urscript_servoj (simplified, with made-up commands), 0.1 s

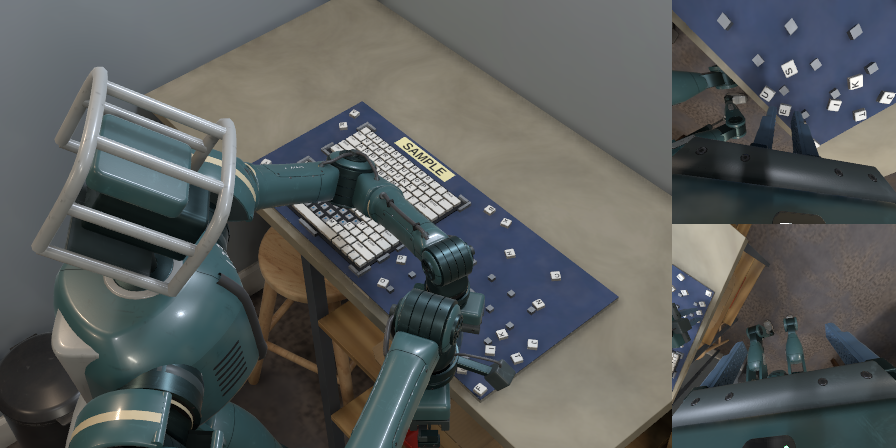R joints 120 41 -95 109 -63 97 -111, 390 -146 288, 0 0 -100, 0 -100 0, 110. L joints 53 37 -59 109 65 -105 137, 422 159 41, 0 0 -100, 97 -23 0, 22. Torso joints 372. Base. Camera 385 -846 1395, -8 68 -72, 100 4 -7
right: servoj([2.0993, 0.7087, -1.6530, 1.8938, -1.1062, 1.6927, -1.9437])
right: rq_move(0)
left: servoj([0.9308, 0.6542, -1.0312, 1.9027, 1.1281, -1.8264, 2.3966])
left: rq_move(204)
set_torso([0.372])
set_base([0.000, 0.000, 0.0000])

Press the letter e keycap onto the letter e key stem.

right: servoj([2.0998, 0.7090, -1.6524, 1.8928, -1.1055, 1.6932, -1.9444])
left: servoj([0.9284, 0.6567, -1.0290, 1.9042, 1.1291, -1.8201, 2.3937])
set_base([0.000, 0.000, 0.0004])
